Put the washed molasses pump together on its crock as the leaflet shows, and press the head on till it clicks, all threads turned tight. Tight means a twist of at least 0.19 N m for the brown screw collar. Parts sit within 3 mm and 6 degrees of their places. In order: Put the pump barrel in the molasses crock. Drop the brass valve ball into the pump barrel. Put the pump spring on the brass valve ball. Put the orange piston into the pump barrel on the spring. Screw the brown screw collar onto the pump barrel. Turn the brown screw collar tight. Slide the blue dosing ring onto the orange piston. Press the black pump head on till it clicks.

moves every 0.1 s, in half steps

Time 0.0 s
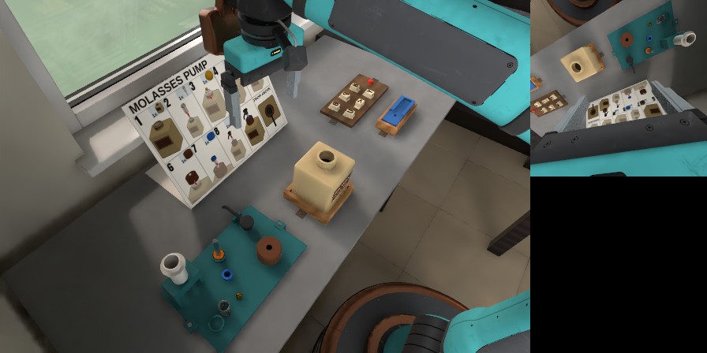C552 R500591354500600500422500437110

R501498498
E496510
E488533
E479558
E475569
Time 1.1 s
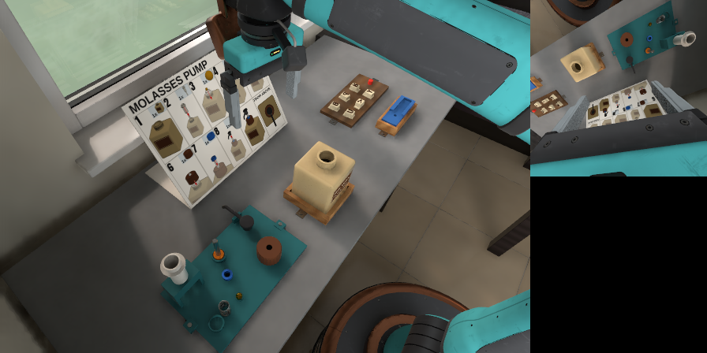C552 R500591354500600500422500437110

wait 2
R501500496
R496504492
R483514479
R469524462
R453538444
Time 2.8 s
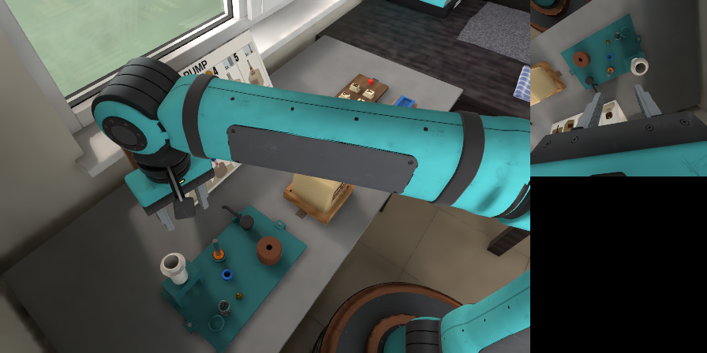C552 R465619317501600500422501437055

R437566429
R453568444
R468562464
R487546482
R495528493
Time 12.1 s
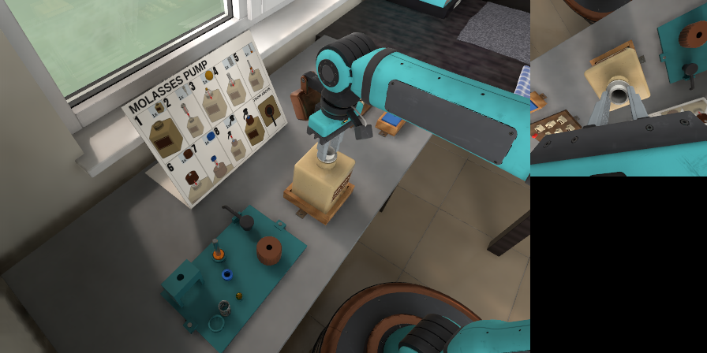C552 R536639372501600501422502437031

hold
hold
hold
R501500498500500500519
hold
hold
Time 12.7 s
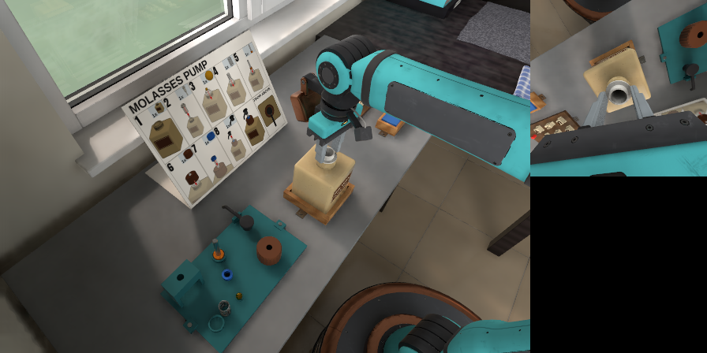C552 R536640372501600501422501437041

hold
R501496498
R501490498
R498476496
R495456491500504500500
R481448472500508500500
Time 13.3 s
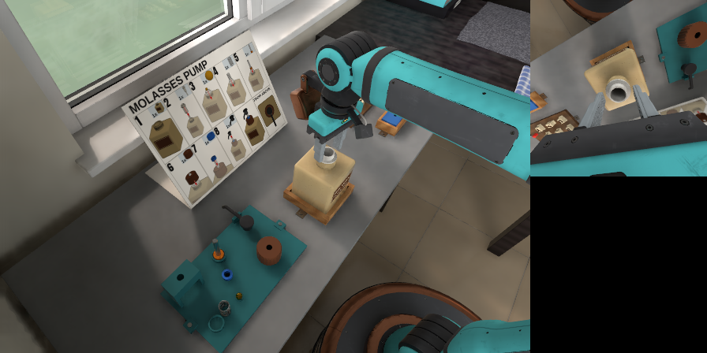C552 R536637371501600501422502438050

R463458447502514501500
R446484420502520501500
R433510406502524501500
R429530399499528502500
R427540399499532502500
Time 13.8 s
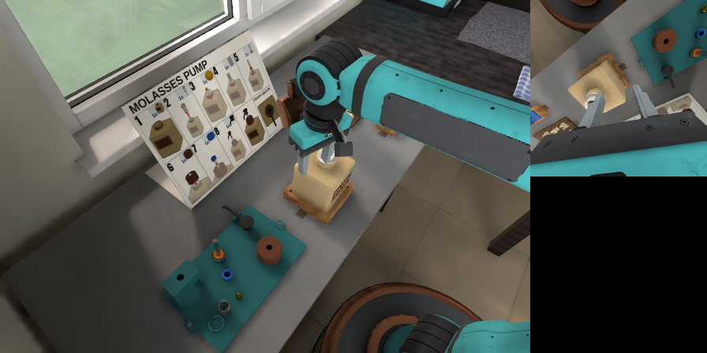C552 R525634356501600502414502450050

R428544398499534502484
R427544397499536502500
R428544397498536504500
R427544396497538503500
R427544396497538503500
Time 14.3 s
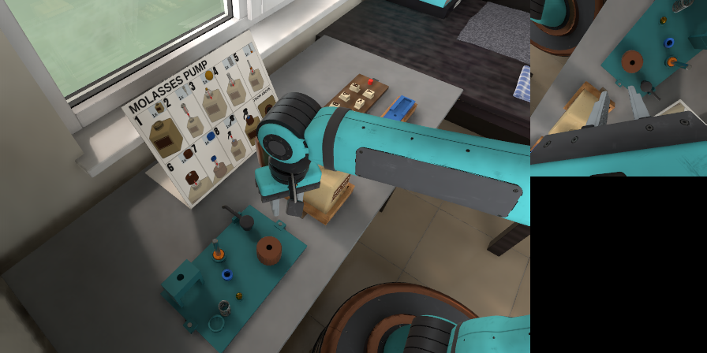C552 R511643337501600502404502471034

R427546397498536501500
R428546399498534502500
R427546397498532502500
R430552402498530502500
R435564408498528502500
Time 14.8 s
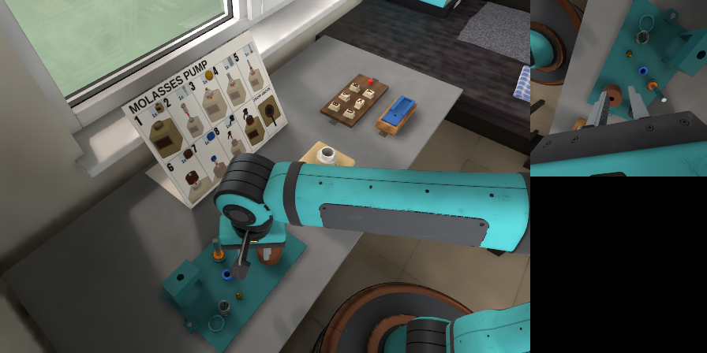C552 R493654313501600501400501498034

R449572427498524502500
R467576451498518502500
R482564473
R493544489
R500524496500502500500
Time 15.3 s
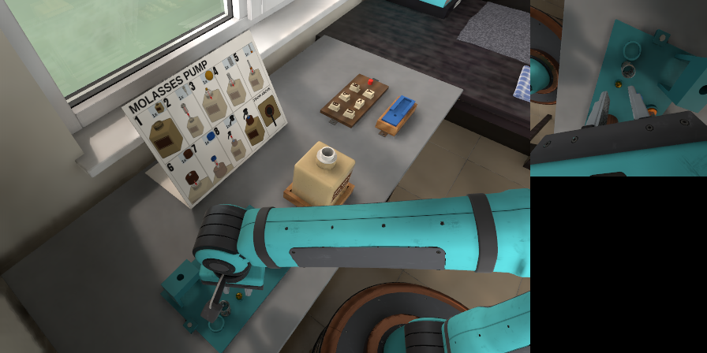C552 R486667303500600500401500510034

hold
hold
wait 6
R502500500
R502504500
R502514500
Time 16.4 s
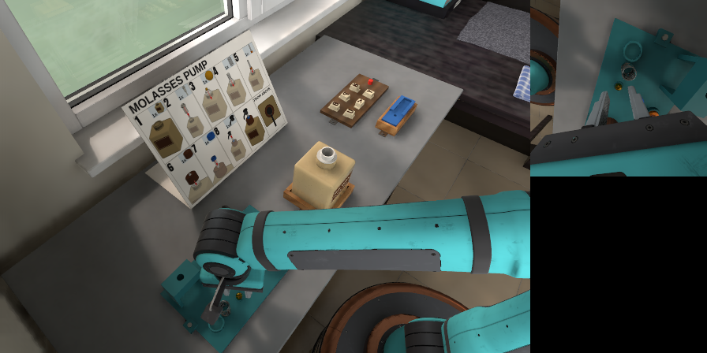C552 R486670303500600500401500511034

R502524500
R504532500
R504534500
R502526500
R502516500
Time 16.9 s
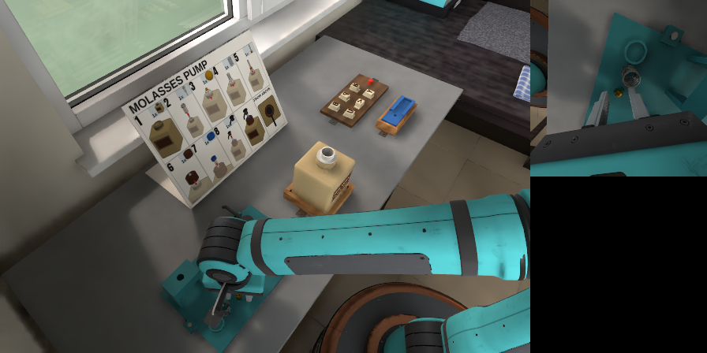C552 R486676303501600500401501511034

hold
hold
hold
R502498500500500502466
hold
hold
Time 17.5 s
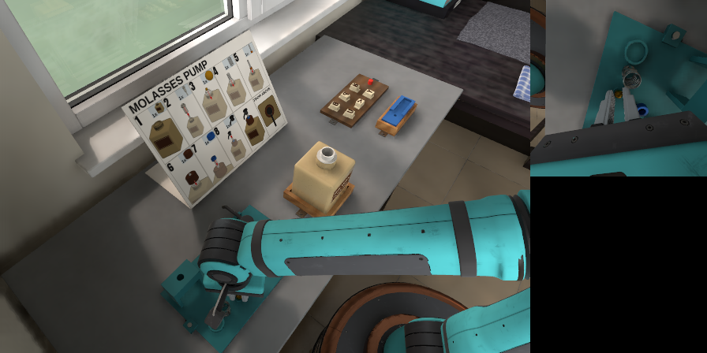C552 R486677303500600500401500511016

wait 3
R502496500
R502490502
R507474507
R514456517
R530440537
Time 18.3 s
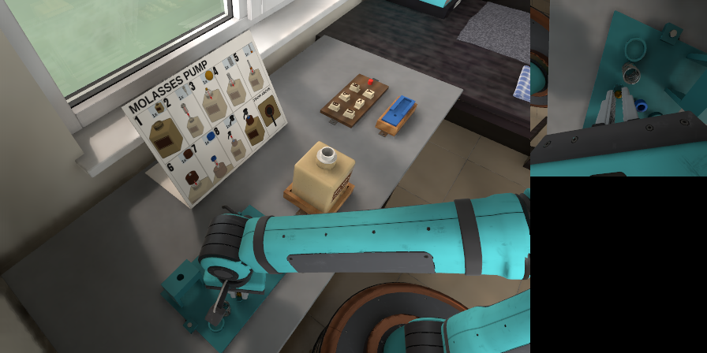C552 R487674304500600500401500511013

R544430556
R556426574
R566430585
R570432593
R573434595
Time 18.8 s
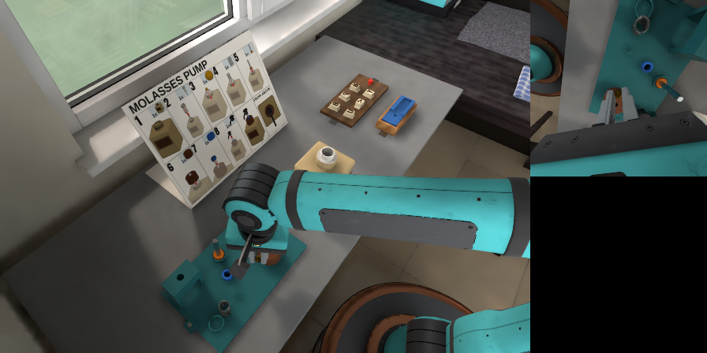C552 R498660319499600500401499511013

R571434597
R571436597502500498500
R573436597
R573434597
R573436595
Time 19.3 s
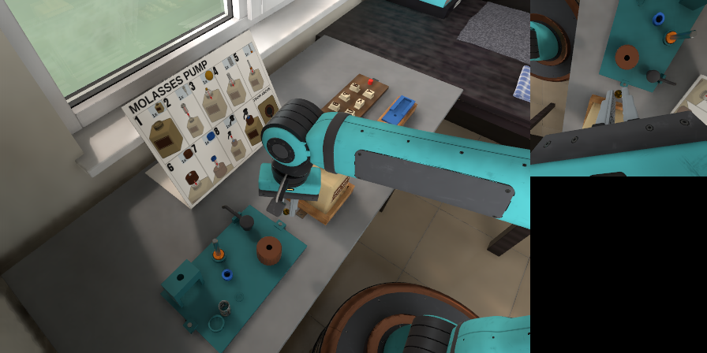C552 R513646340499600499401500511013

R571434595
R573436595
R573436597
R571442595
R566452589
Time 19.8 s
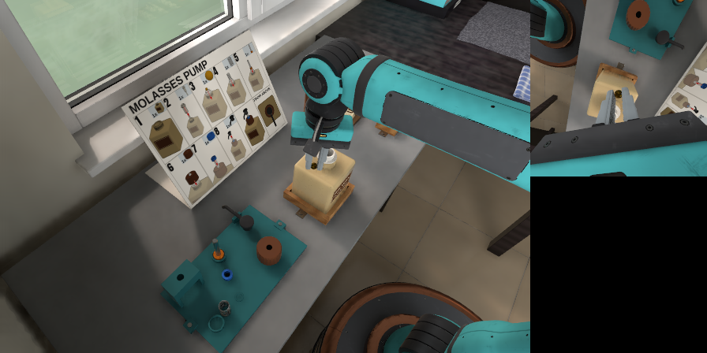C552 R526634358499600500401499511013

R554470575
R543488558
R528500535
R514506517
hold
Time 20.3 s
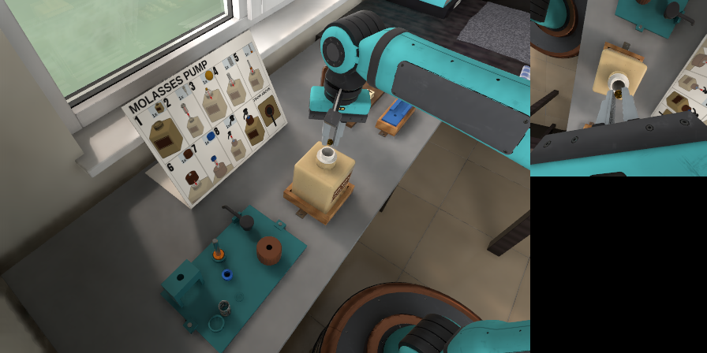C552 R536630372500600500401500511013

R502502500
hold
hold
R502500498
R502504498
R502512498
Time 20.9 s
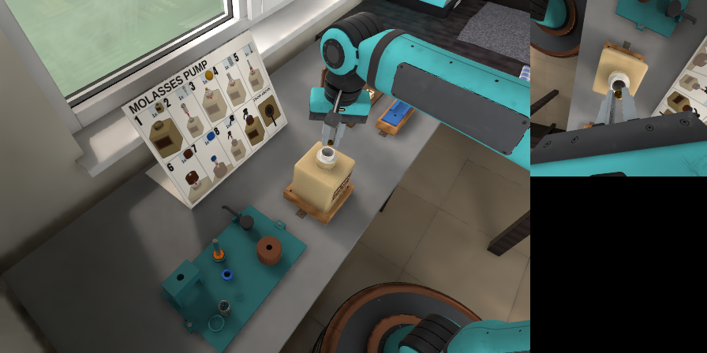C552 R536631372500600500401500511013

R500520498
R500526498
R500528498
R502522498
R502514498
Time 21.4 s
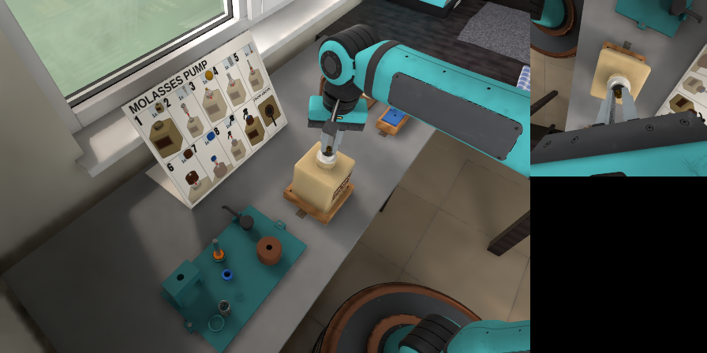C552 R536635372500600500401500511013

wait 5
R500498498
hold
hold
R500498498500500500517
hold
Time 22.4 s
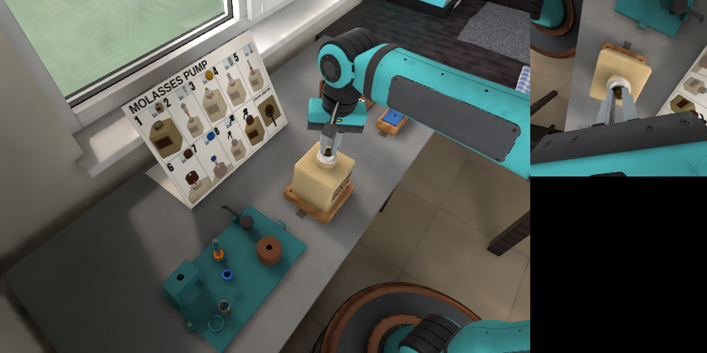C552 R536637372500600500401500511014

hold
hold
R502496498
R502490498
R495482489
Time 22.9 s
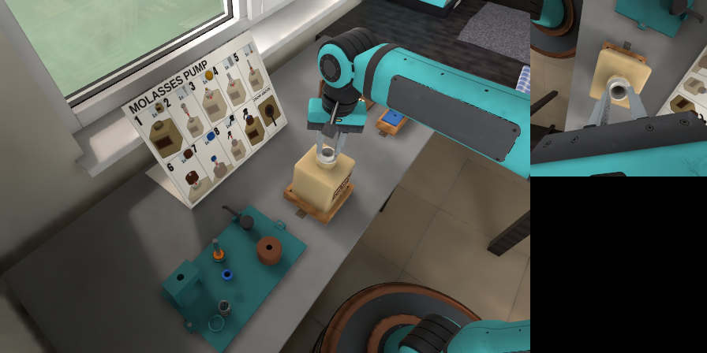C552 R536637372500600500401500511030

R483474474
R467478451
R448494427
R434510409
R427524399
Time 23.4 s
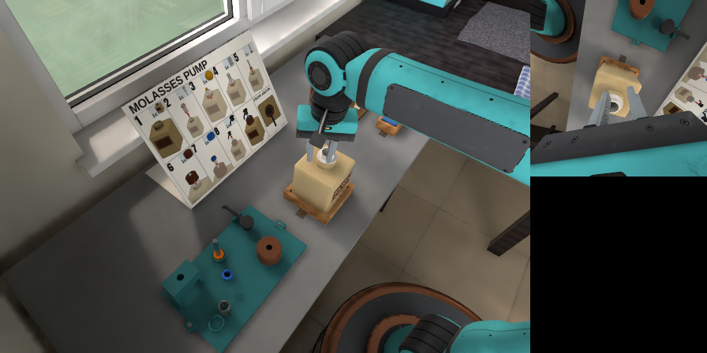C552 R529634363500600501401500511030

R424530396498500500514
R424532396
R424532396
R424532396
R424532396
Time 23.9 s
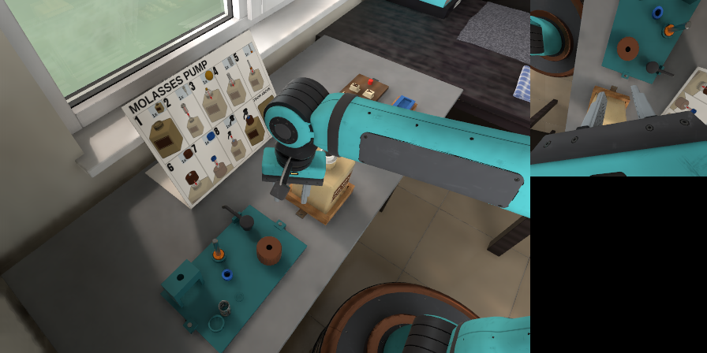C552 R512641339501600500401501511044

R424534396
R424532396
R424532396
R424532396
R424532396
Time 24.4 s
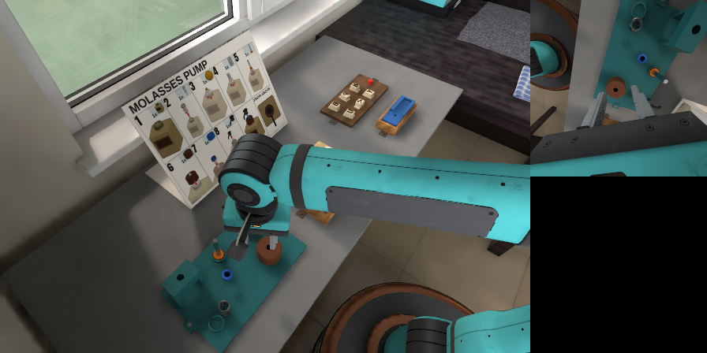C552 R495648317501600501401501511044

R424536398
R427540399
R436548414
R453554435
R471550459
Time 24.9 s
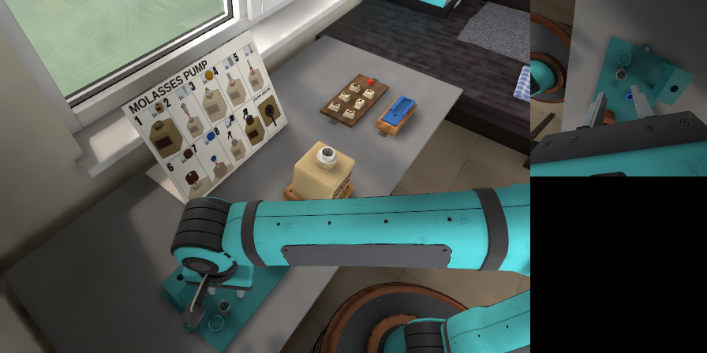C552 R481657298501600500401501511044

R488538479
R497520492500500502500
R502508498
hold
hold
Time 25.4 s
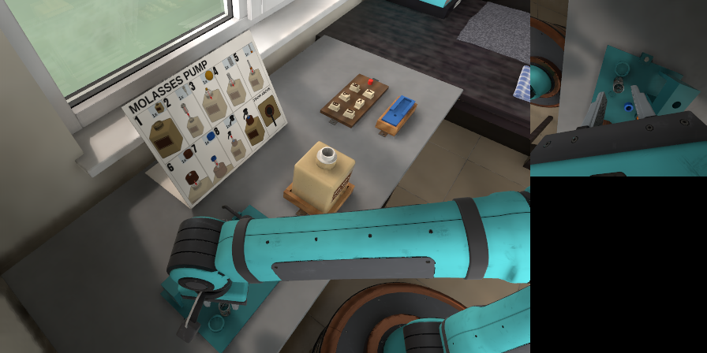C552 R479663295500600500401500511044

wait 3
R502498502
hold
R504496502
hold
hold
R502498500
hold
hold
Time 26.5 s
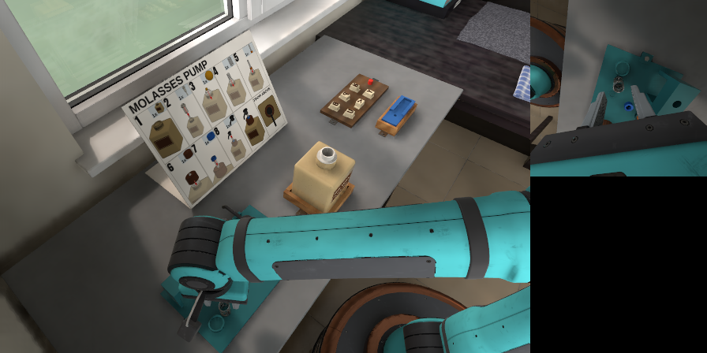C552 R479663296500600500401500511044

R502500500
R502504500
R502516500
R502526500
R502534500
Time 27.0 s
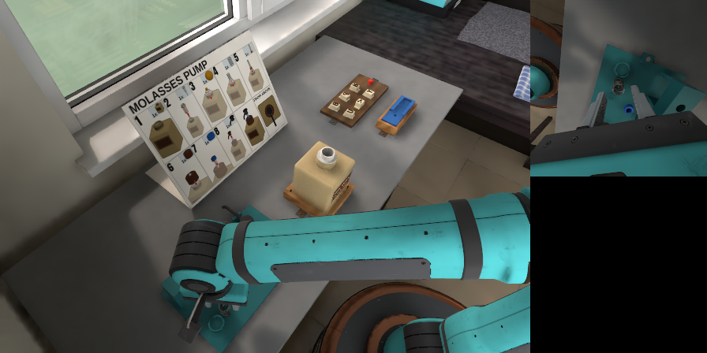C552 R479666296500600500401500511044

R502534500
R504528500
R502516500
R502506500
hold
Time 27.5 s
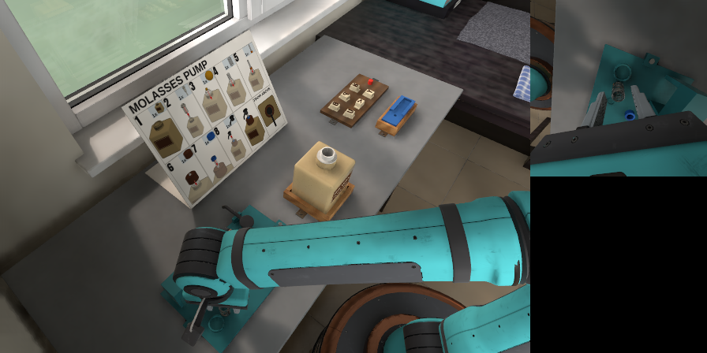C552 R479671296500600500401500511044

hold
R504498500500500500460
R504498500500500500460
R502498500500500500462
R502498500
hold
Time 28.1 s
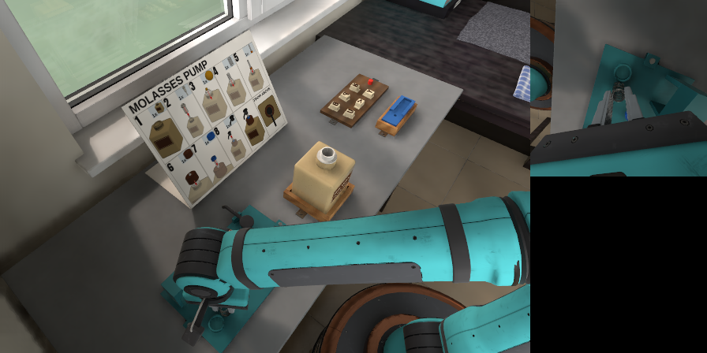C552 R479671296500600500401500511022

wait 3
R502494500
R502488500
R507474505
R514458515
R528442535
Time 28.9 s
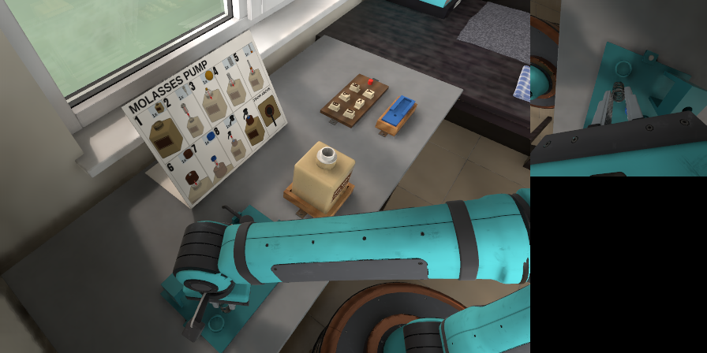C552 R480668297500600500401500511022

R542434554
R558434572
R567438583
R572440591
R573442595
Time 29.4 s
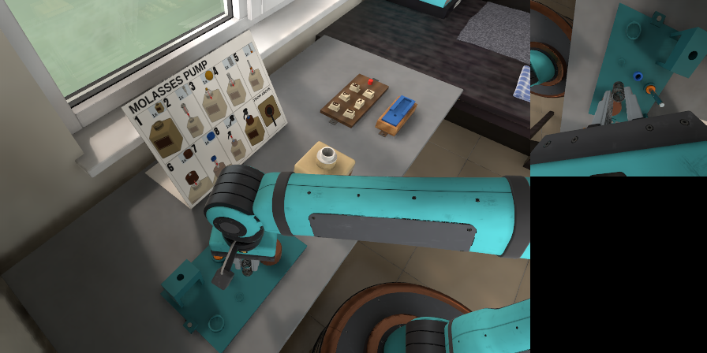C552 R492654313500600500401500511022

R573442597
R573444597
R575444597
R575444597
R575444595
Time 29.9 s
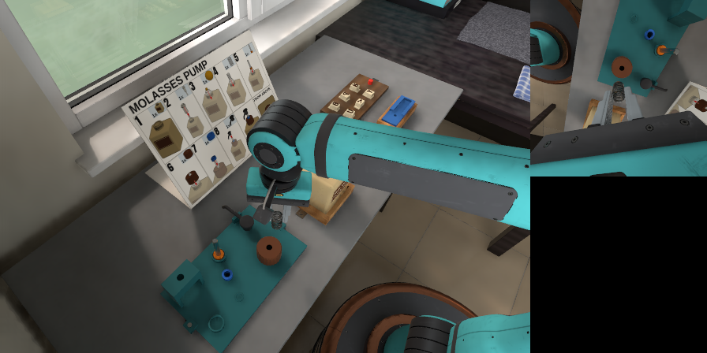C552 R508642334500600500401500511022

R575444595
R573446595
R573444597
R573444597
R573446597
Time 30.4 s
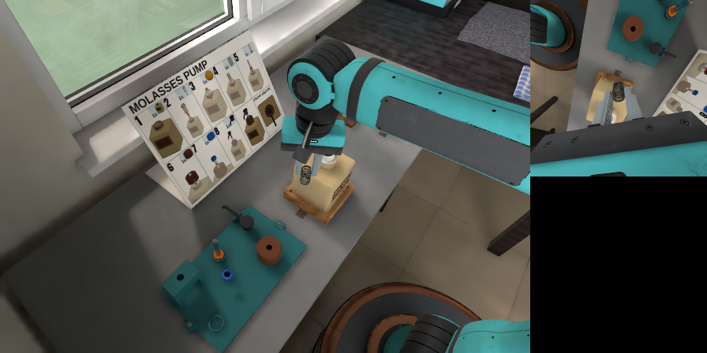C552 R523630354500600500401500511022

R572452593
R568460587
R556478572
R542494556
R526506533
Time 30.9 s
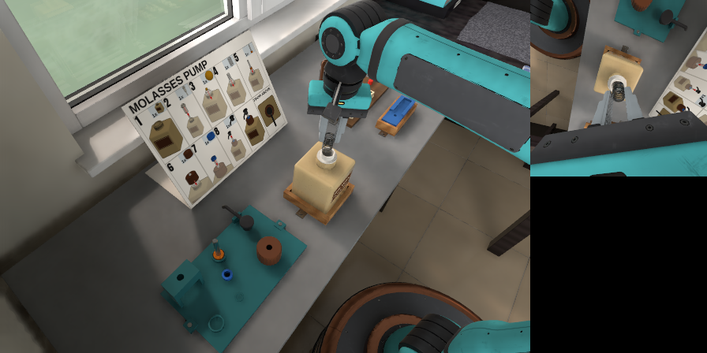C552 R535625370500600500401500511022

R514506517
hold
R502500500
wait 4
R500500498
hold
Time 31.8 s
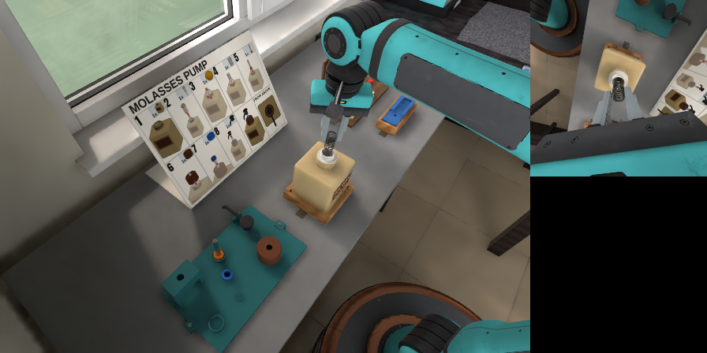C552 R536626372500600500401500511022

hold
hold
R502502498
R502506496
R502514496
R502520496
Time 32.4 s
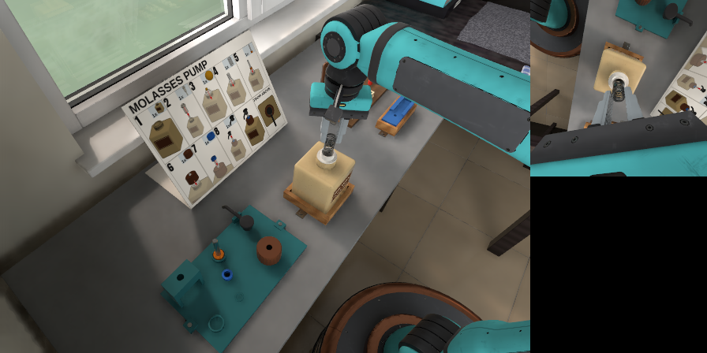C552 R536627371500600500401500511022

R502526498
R502530498
R502534498
R502536498
R500528500
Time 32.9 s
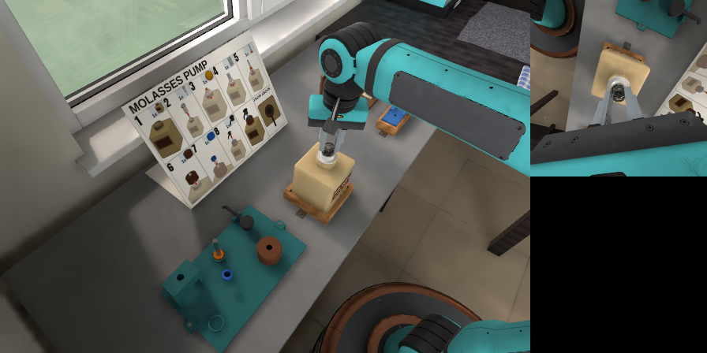C552 R536635371500600500401500511022

R500518500
hold
R502502498
hold
hold
